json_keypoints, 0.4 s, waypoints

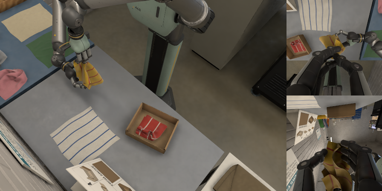R 502 -78 158, 1 100 4, -100 1 -1, 35, tips 0 -27 145, 23 26 147, 0 25 146, -23 25 146. L 510 -75 367, 1 0 -100, -16 -99 0, 0, tips 0 5 143, 23 8 143, 0 -11 148, -23 4 143. Base. Camera 903 499 1202, -44 -26 -86, -62 78 8
{"right": {"points": [500.5, -198.2, 152.6, 529.4, -78.6, 157.8, 474.5, -77.9, 157.5], "thumb": [0.0, -27.2, 144.9], "index": [23.0, 25.7, 147.0], "middle": [0.0, 25.4, 146.2], "ring": [-23.0, 25.4, 146.2]}, "left": {"points": [508.3, -74.8, 486.5, 508.0, -84.6, 366.5, 511.3, -64.9, 366.5], "thumb": [0.0, 5.4, 142.9], "index": [23.0, 8.0, 142.9], "middle": [0.0, -10.6, 148.3], "ring": [-23.0, 3.9, 143.3]}, "base": [0.0, 0.0, 0.000]}

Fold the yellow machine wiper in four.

{"right": {"points": [500.9, -194.3, 139.2, 529.9, -75.3, 151.9, 474.6, -74.7, 151.7], "index": [23.0, 24.7, 146.3], "middle": [0.0, 25.8, 146.3], "ring": [-23.0, 25.7, 146.3]}, "left": {"points": [508.7, -74.5, 486.0, 508.4, -84.3, 366.0, 511.7, -64.6, 366.0], "thumb": [0.0, -4.7, 137.5], "index": [23.0, 7.8, 143.0], "middle": [0.0, 2.9, 142.5], "ring": [-23.0, 4.2, 143.1]}, "base": [0.1, 0.0, 0.000]}
